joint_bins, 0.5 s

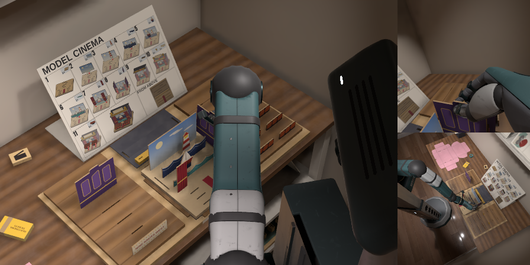R joints 103 63 97 -43 62, -59 -672 157, 38 -69 -62, -85 -53 6, 0, tips 16 40 124, 21 54 125, 4 54 126. Torso joints 782. Base. Camera 228 509 1380, -14 -67 -73, -98 20 0

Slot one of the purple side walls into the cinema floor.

128 131 126 127 128 0 128 128 128 128 128 128 128 128 128 128 128 128 128
